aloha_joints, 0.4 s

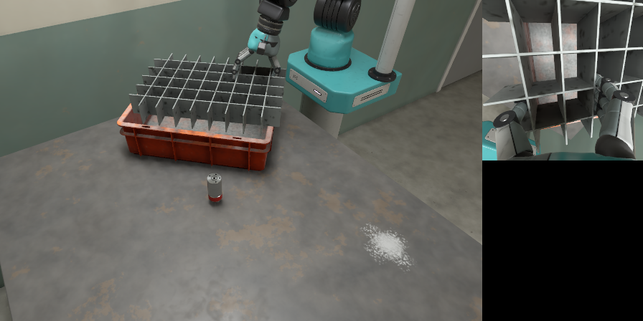R joints -23 16 124 9 26 58, 420 124 194, 27 -3 -96, 73 -64 23, 81, tips 0 -51 122, 19 45 123, 0 45 123, -19 44 123. Camera 894 798 668, -40 -61 -68, -84 54 1
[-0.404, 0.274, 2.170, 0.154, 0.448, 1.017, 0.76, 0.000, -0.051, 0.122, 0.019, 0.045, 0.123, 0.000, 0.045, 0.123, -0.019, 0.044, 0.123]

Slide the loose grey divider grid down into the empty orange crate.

[-0.277, 0.255, 2.257, 0.128, 0.361, 0.943, 0.62, 0.000, -0.021, 0.121, 0.019, 0.033, 0.123, 0.000, 0.031, 0.123, -0.019, 0.031, 0.123]
